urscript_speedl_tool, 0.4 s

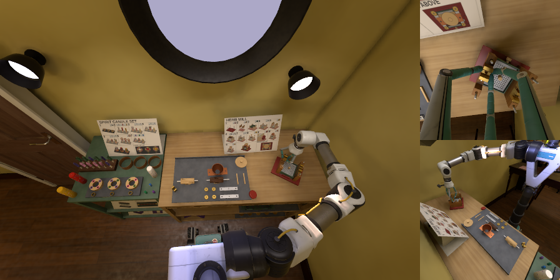R 530 1069 528, 2 100 5, 82 1 -58, 14, tips 0 -26 199, 8 4 200, -4 5 198. Base. Camera 1184, -1 84 54, 100 1 0

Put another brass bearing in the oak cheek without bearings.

speedl(in_tool([0.000, -0.001, 0.025, 0.00, 0.00, 0.00]), a=5)
rq_move(254)
set_thumb([0.000, -0.009, 0.004])
set_index([0.000, 0.007, 0.003])
set_middle([-0.005, 0.007, 0.004])
set_base([0.000, 0.000, 0.000])
